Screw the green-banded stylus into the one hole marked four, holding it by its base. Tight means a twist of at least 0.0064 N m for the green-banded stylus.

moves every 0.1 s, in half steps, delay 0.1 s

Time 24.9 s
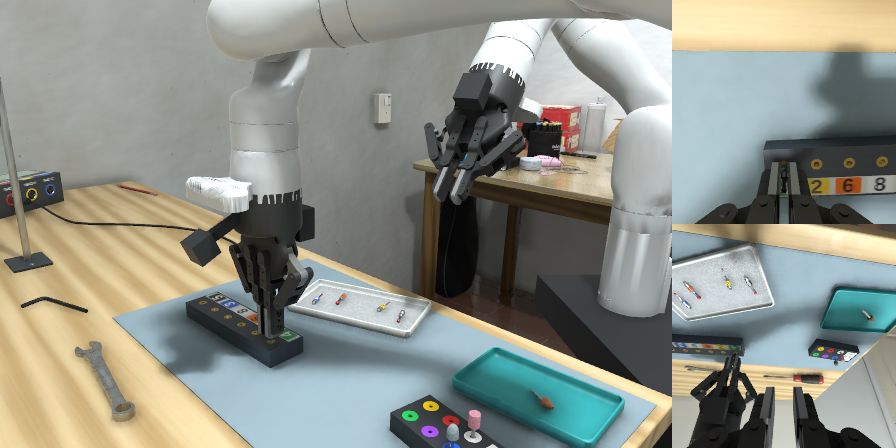C517 R536537407459576450577500436015e589449518 L483572389500600499440500580006e547482345

L500502500502552500500e497498493
L500502500500552500500
L500502500500552500500
L500502500500552500500
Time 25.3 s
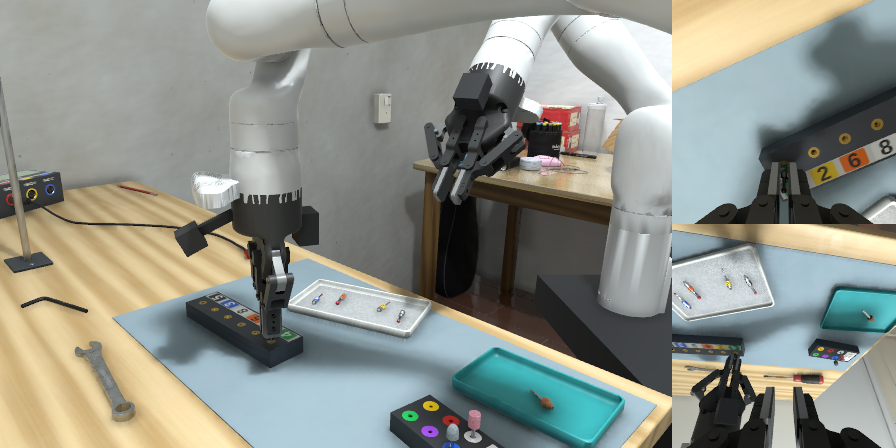C517 R536537407459576450577500436015e589449518 L483572389500600499477500597006e547481344

L500500500500552498500
L500500500500552498500
L500500500502552500500
L500500500502552500500
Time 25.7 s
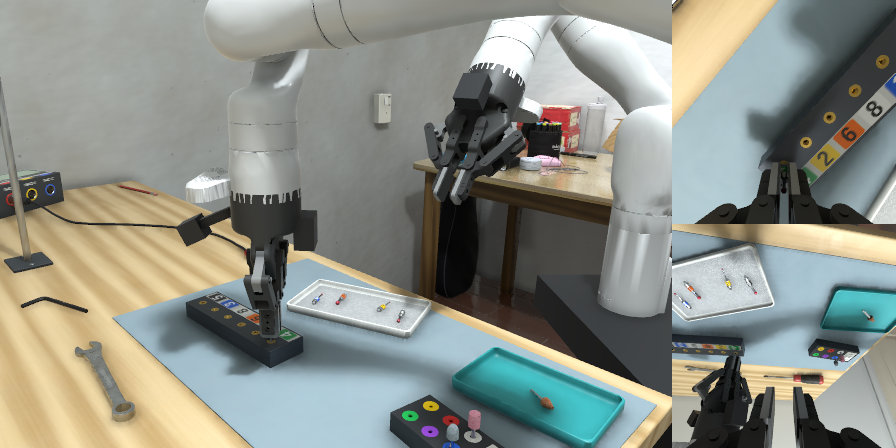C517 R536537407459576450577500436015e589449518 L483572389500600500518500598006e546481342

L500500500500552500500
L500500500500552500500
L500500500500552500500
L500500500500552500500
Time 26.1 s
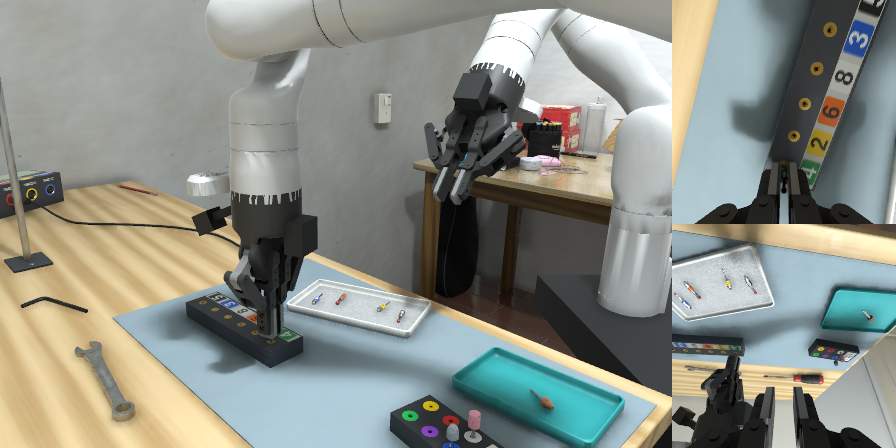C517 R536537407459576450577500436015e589449518 L483572389500600500555500583006e545482341

L500500500500552500500
L500500500500550500500
L500500500500552500500
L500500500500552500500
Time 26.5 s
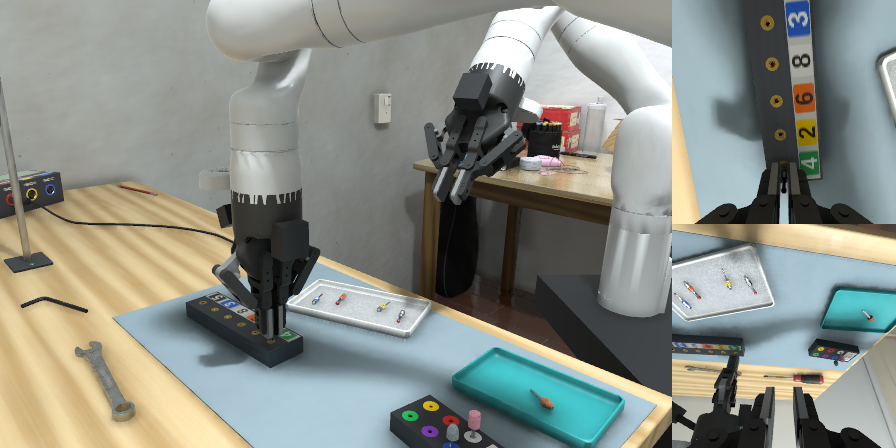C517 R536537407459576450577500436015e589449518 L483572389500600500584501555006e544482340

L500500500500552498500
L500500500500552498500
L500500500500552500500
L500500500500552500500
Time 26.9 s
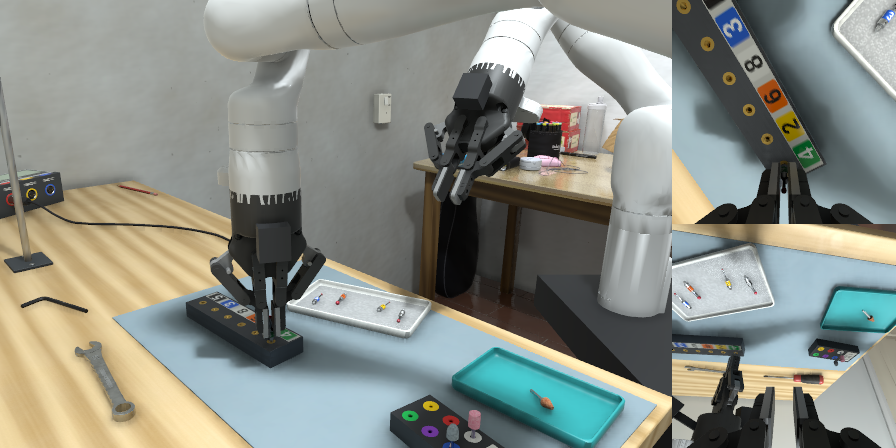C517 R536537407459576450577500436015e589449518 L483572389500600500599500517006e543482339

L500500500500552500500
L500500500500552500500
L500500500500552500500
L500500500500552498500
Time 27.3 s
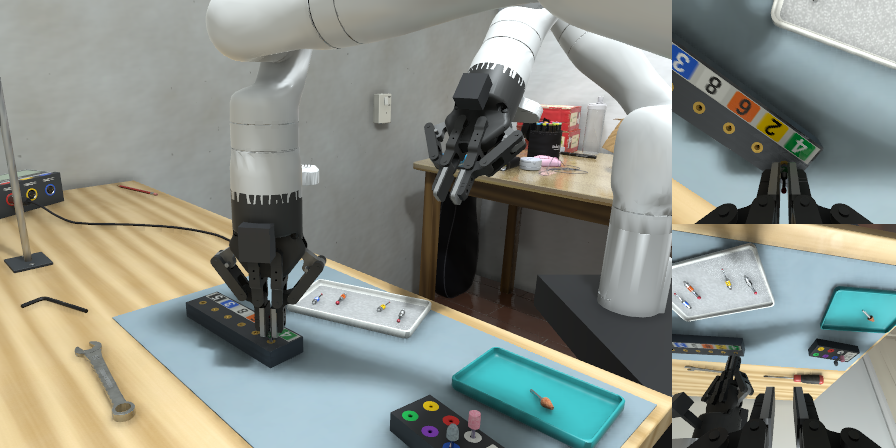C517 R536537407459576450577500436015e589449518 L483572389500600500597500476006e543482338

L500500500500552498500
L500500500500552500500
L500500500500552500500
L500500500500552500500
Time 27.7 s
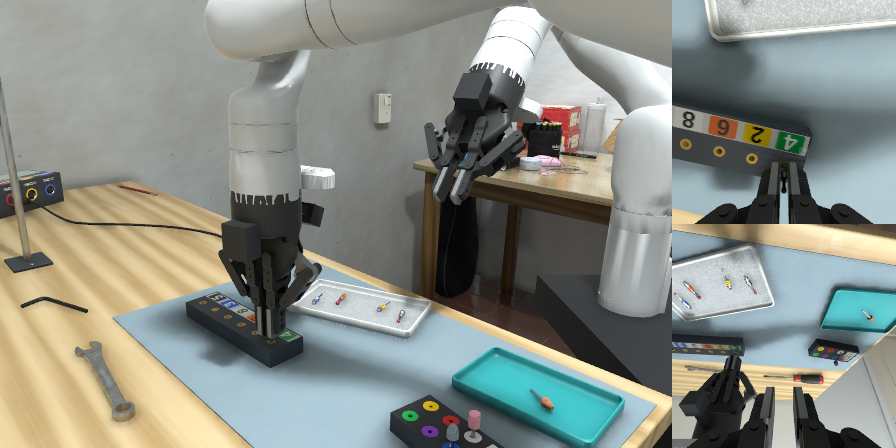C517 R536537407459576450577500436015e589449518 L483572389500600500580500440006e542483337

L500500500500552500500
L500502500500552500500
L500502500500552500500e490510490
L500502500500552500500e485514485
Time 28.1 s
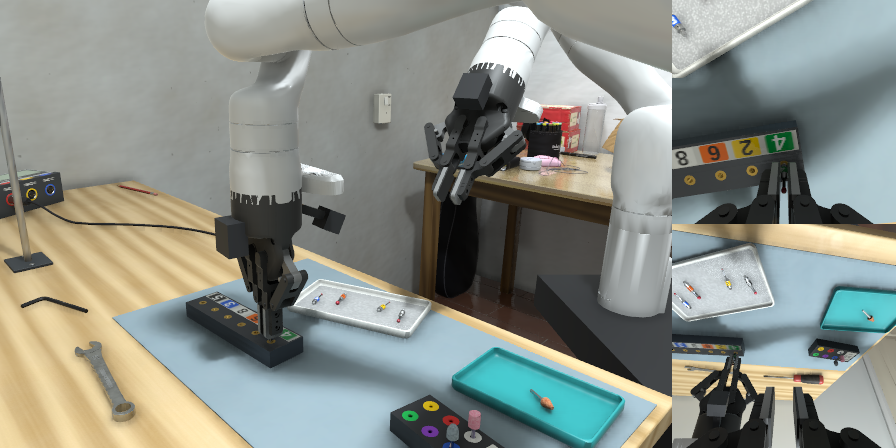C517 R536537407459576450577500436015e589449518 L483572389500600500549500413006e540484335

L500502500500552500500e483516482
L500502500500552498500e481520482
L500502500500554498500e481522482
L500502500500558500500e483522484
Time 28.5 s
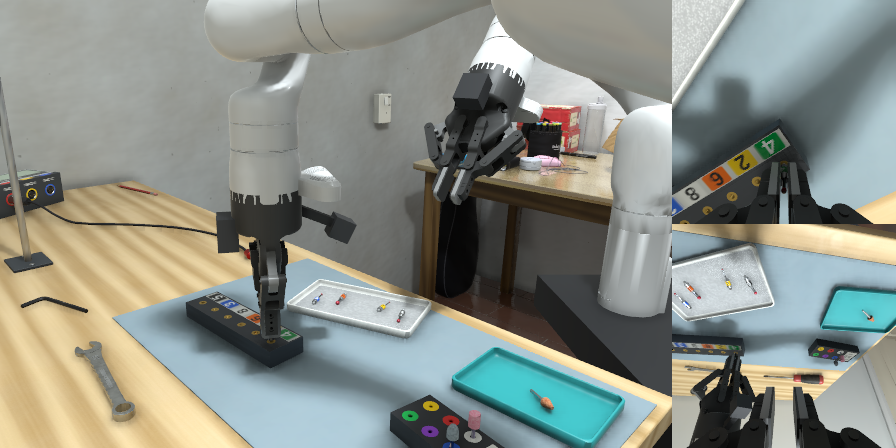C517 R536537407459576450577500436015e589449518 L483572389500600500510500400006e537488331

L500502500500556500510e485522485
L500502500500536500509e490516490
L500500500500514500500
hold
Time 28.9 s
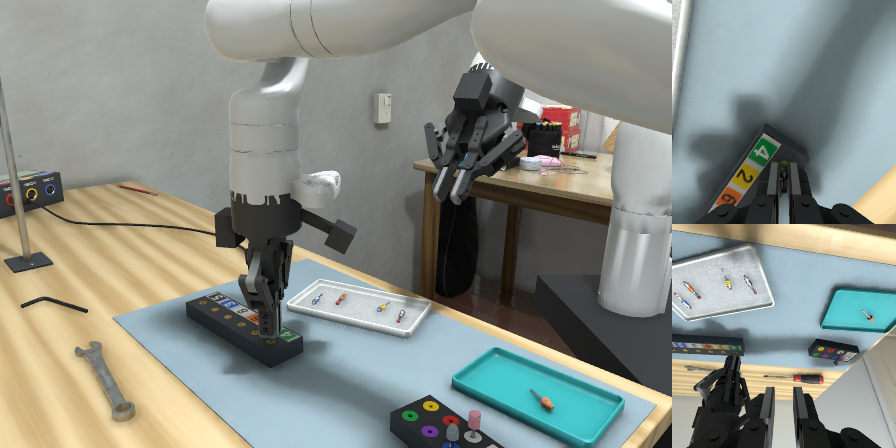C517 R536537407459576450577500436015e589449518 L483572389500600500481500402016e535491329

hold
L500500500
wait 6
L500498500
hold
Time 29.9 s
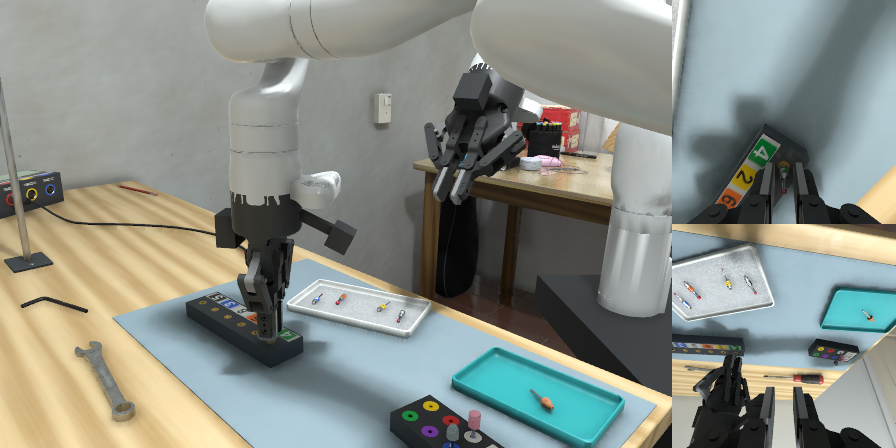C517 R536537407459576450577500436015e589449518 L483572389500600500481500402015e535491329

L500498500
hold
hold
L500500500500474500500e507492508
L500500500500450500500e514484513
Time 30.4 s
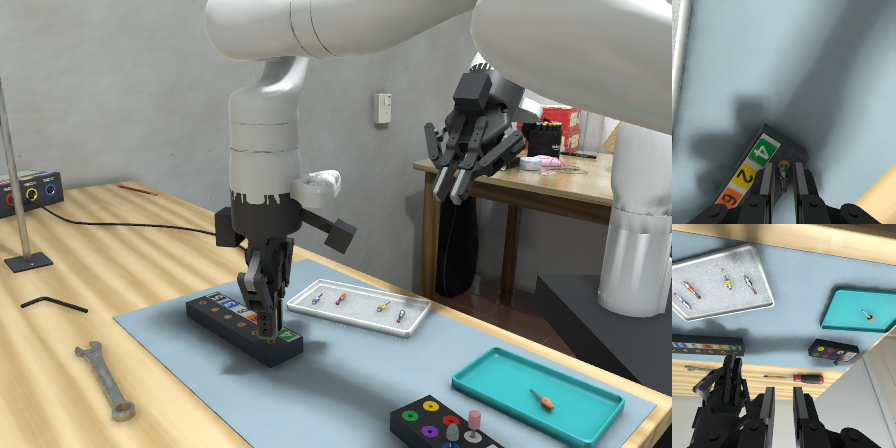C517 R536537407459576450577500436015e589449518 L483572389500600500490500401015e535490330

L502500502500442500500e517480518
L500500500500440500500e517480518
L500498500500440500500e519480518
L498498500500442500500e518482520
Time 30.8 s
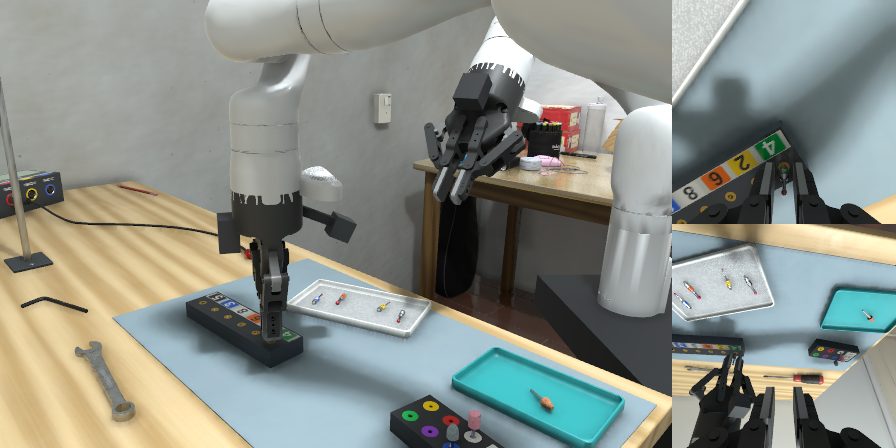C517 R536537407459576450577500436015e589449518 L483572388500600500535500406015e539485334

L502502502500442500500e520484523
L500500500500440500500e520484523
L500498500502438500500e520486523
L500500500500438500500e519488525
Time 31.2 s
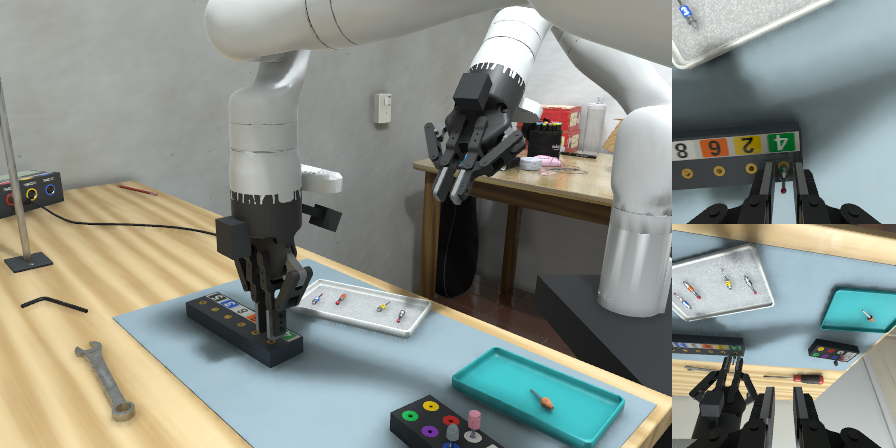C517 R536537407459576450577500436015e589449518 L483572389500600500573500432015e543483339

L500500500500442500500e519492525
L500498500500446500500e514494519
L500500498500448500500
L500502500500448500500
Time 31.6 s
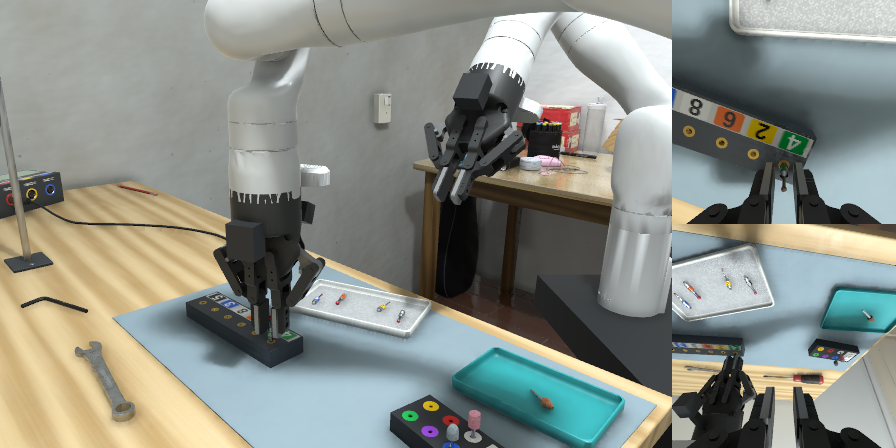C517 R536537407459576450577500436015e589449518 L483572388500600500595500470015e546481343

L500500502500448500500
L500500500500448500500
L500502498500448500500
L500500500500448500500
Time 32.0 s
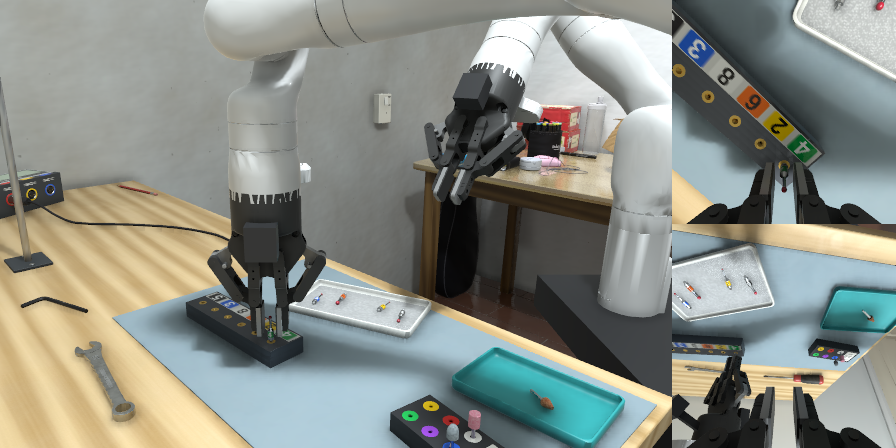C517 R536537407459576450577500436015e589449518 L483572389500600500599500510015e547481344

L500498502500448500500
L500500500500448500500
L500502498500448500500
L500500500500448500500
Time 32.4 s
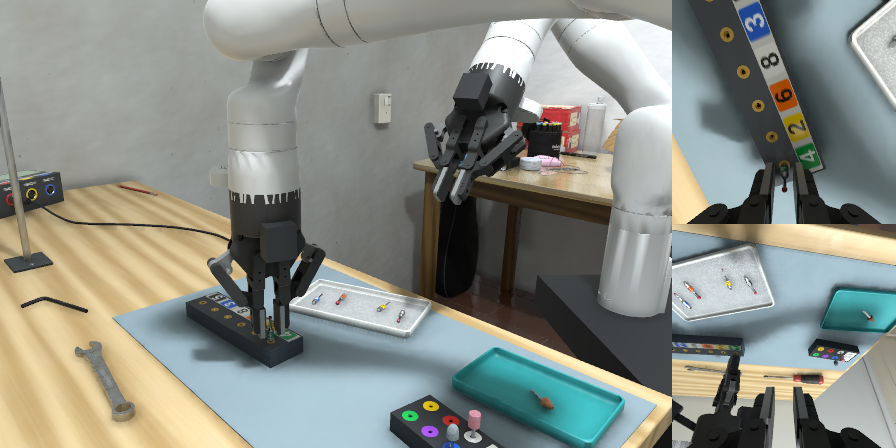C517 R536537407459576450577500436015e589449518 L483572388500600500587500549015e548481345

L500498502500448502500
L500500502500448500500
L500502500500448500500
L498502498500448500500
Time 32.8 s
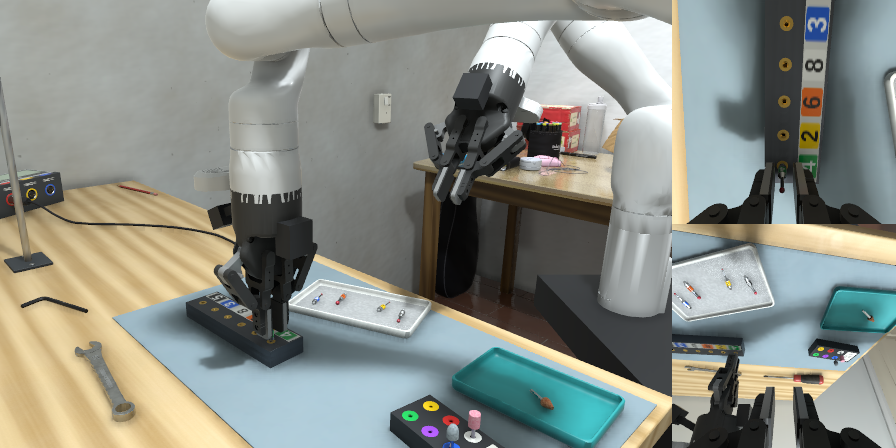C517 R536537407459576450577500436015e589449518 L483572389500600500560500580015e549481346

L502500500500448500500
L500498500500448500500
L500498500500448500500
L500500500500448500500
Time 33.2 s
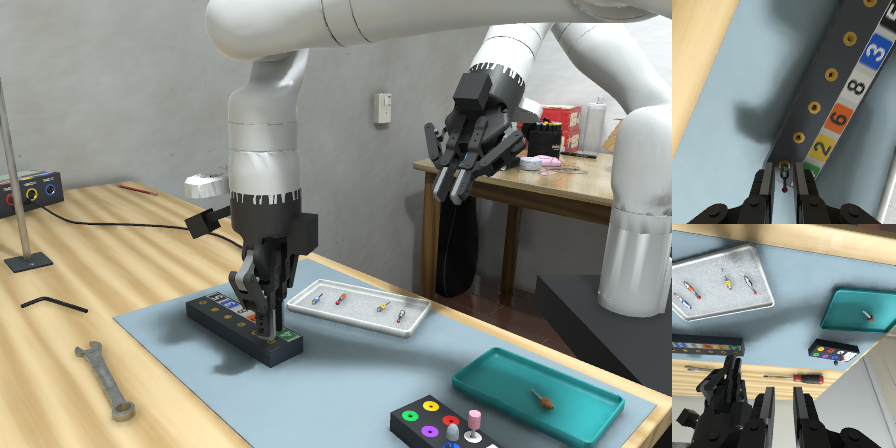C517 R536537407459576450577500436015e589449518 L483572389500600500524500597015e549481347

L502502500498448500500
L500500500500448500500
L500502500500448500500
L498500500500448500500
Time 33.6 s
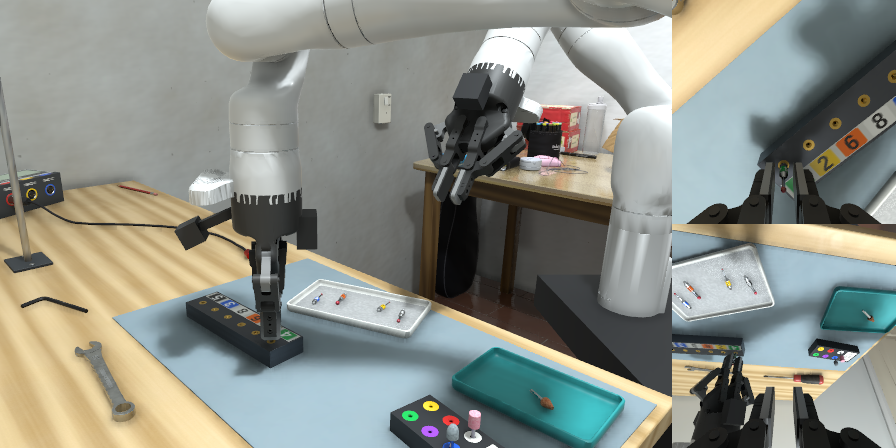C517 R536537407459576450577500436015e589449518 L483572389500600500483500599015e550481349

L500500500500448500500
L500500500500448500500
L500500500500448500500
L500500500500448500500
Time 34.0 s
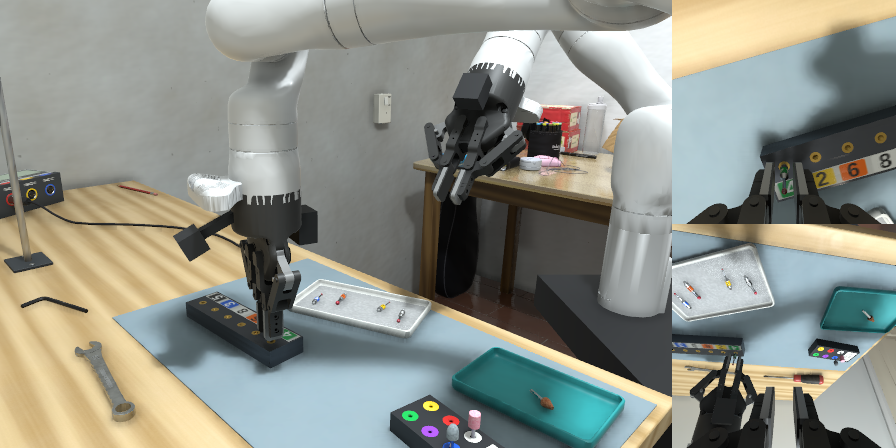C517 R536537407459576450577500436015e589449518 L483572389500600500446500584015e551482350

L502502500500448500500
L500500500500448500500
L500498500500448500500
L498500498500448500500
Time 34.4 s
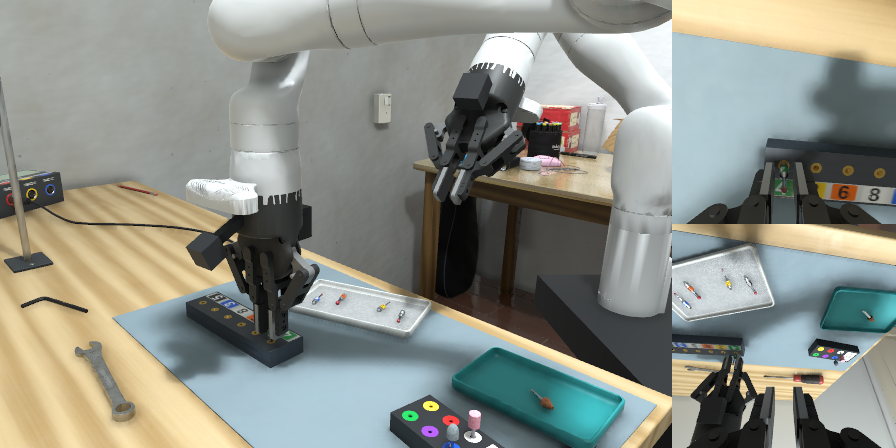C517 R536537407459576450577500436015e589449518 L483572389499600500417499555015e552482351

L500502500500448498500
L502500500500448500500
L500500500498448500500
L500500502500448500500e506512518
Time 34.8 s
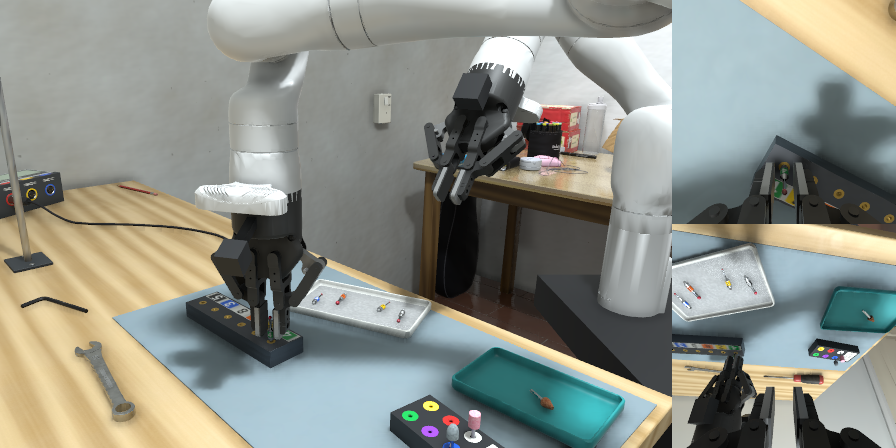C517 R536537407459576450577500436015e589449518 L483572389500600500402500518015e552483352

L500502500500446500500e513514525
L502500500500444500500e515516528
L500498500500442500500e513518525
L500502500500442500500e511522525
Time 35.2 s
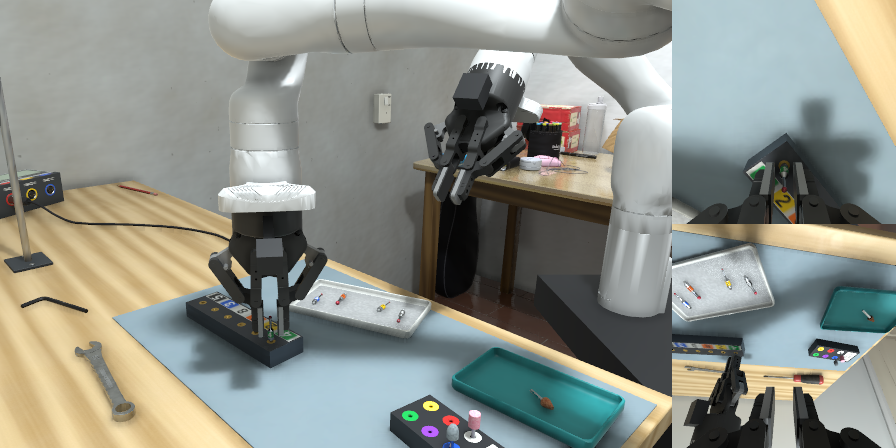C517 R536537407459576450577500436015e589449518 L483571389500600500403500474015e555486358

L500504500500442500500e509524524
L500500500500442500500e508524522
L500498498500444500500e506524520
L500502500500454500500e505522515
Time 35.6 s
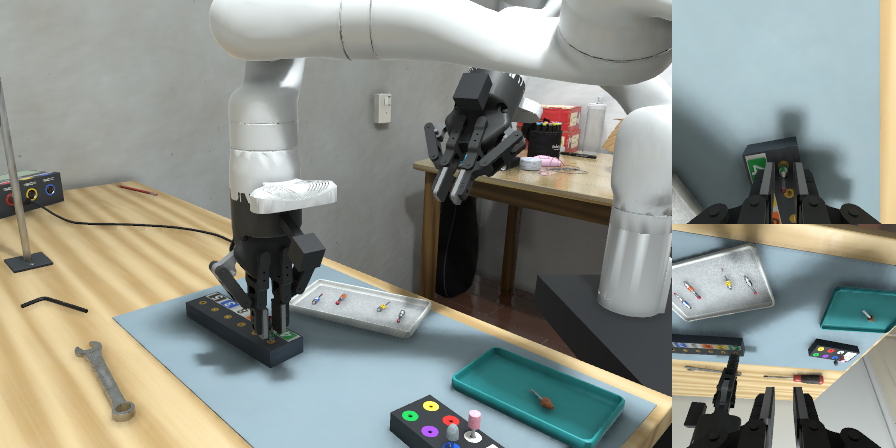C517 R536537407459576450577500436015e589449518 L483572389500600500424500435015e558491363

L500502500500476500500e501512506
Le500504502
L500500500
L500500500500500500485
hold
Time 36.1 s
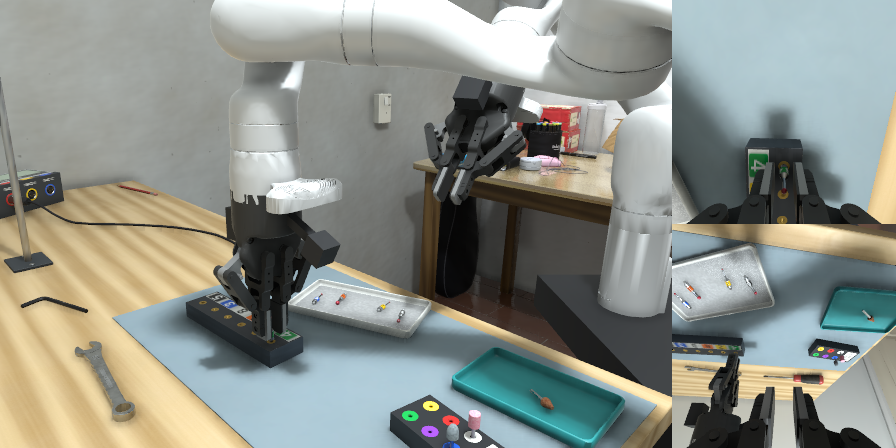C517 R536537407459576450577500436015e589449518 L483572389500600500432500427015e558493364

hold
hold
hold
hold
L500498500500510500500
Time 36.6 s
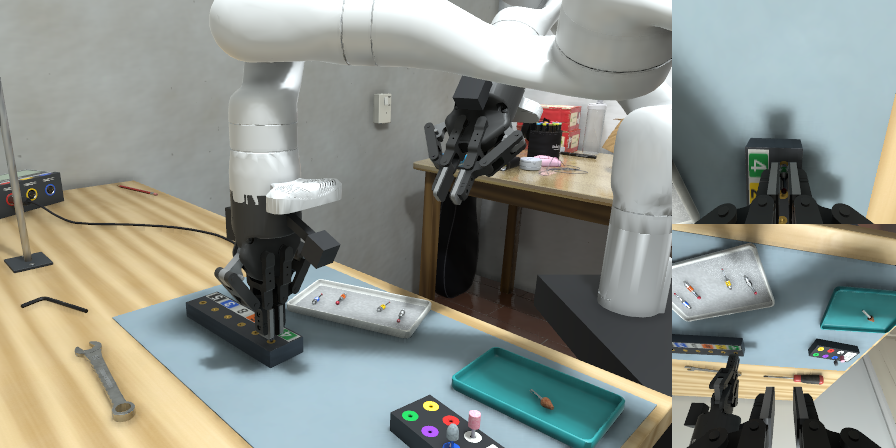C517 R536537407459576450577500436015e589449518 L483572389500600500432500427006e558492364

L500500500500532500500e496486489
L500500500500550500500e494476480
L500500500500556500500e492476478
L500500500500558500500e490478478
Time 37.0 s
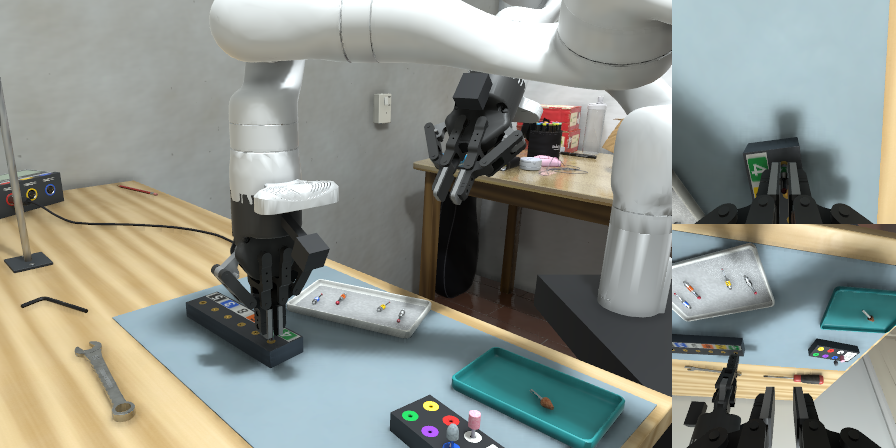C517 R536537407459576450577500436015e589449518 L483572389500600500414500448006e556489361

L500500500500558500500e489478475
L500500500500558500500e487480473
L500500500500560500500e485482472
L500500500502562498500e485484472
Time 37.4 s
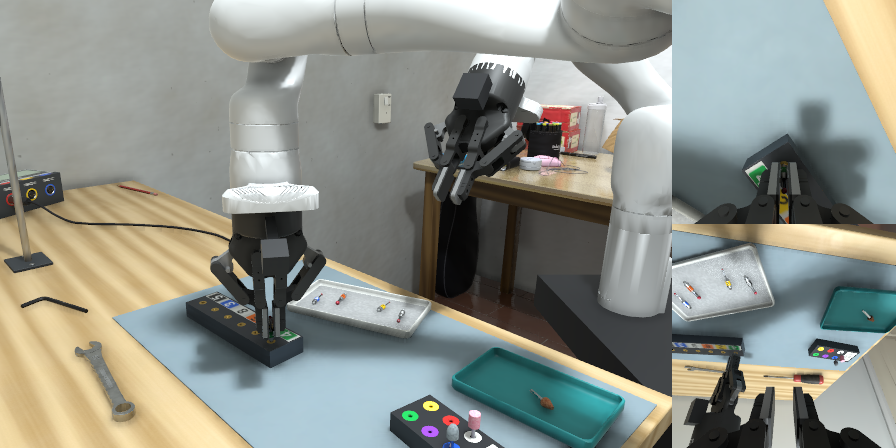C517 R536537407459576450577500436015e589449518 L483572389500600499400500491006e554484355

L500500500502562498500e484486470
L500500500500560500500e484488470
L500500500500558500500e483490472
L500500500500554500500e483492472
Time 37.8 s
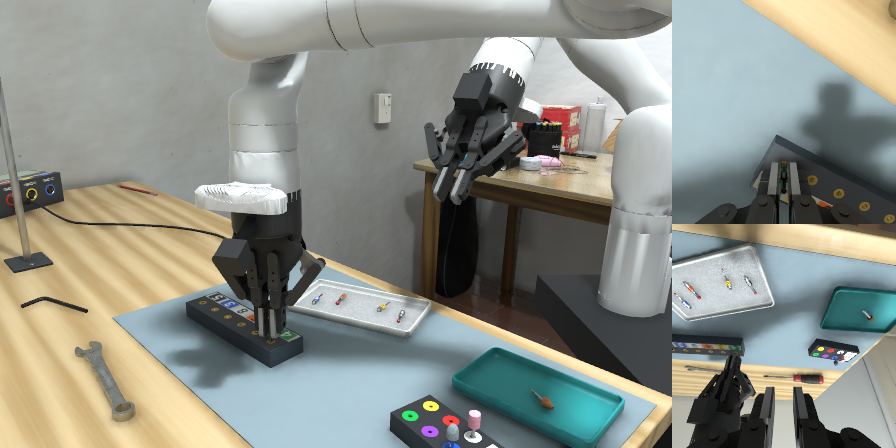C517 R536537407459576450577500436015e589449518 L483572389500600499408500538006e550482349

L500500500500552500500e483494474
L500498500502552500500e486496479
L500498500502552498500e491498484
L500498500500552500500
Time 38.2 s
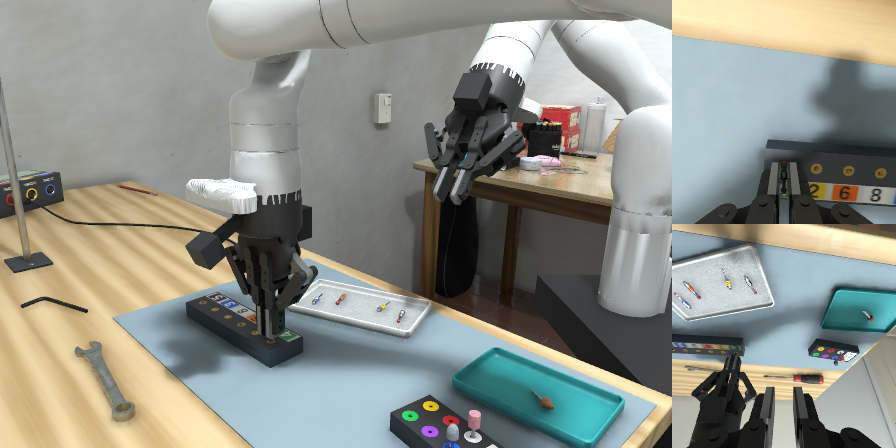C517 R536537407459576450577500436015e589449518 L483572389500600500431500572006e547481344

L500498500500552500500
L500498500500552500500
L500498500500552500500
L500498500500552500500
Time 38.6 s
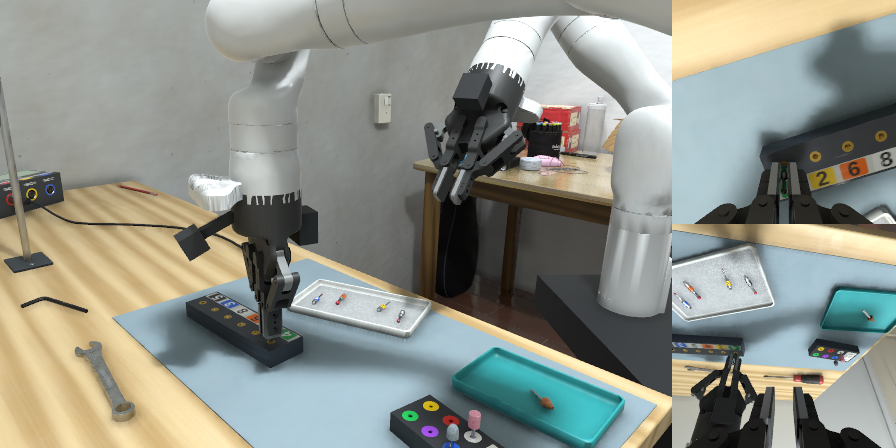C517 R536537407459576450577500436015e589449518 L483572389500600500465500594006e547482344

L500498500500552500500
L500498500500552500500
L500498500500552500500
L500498500500552498500
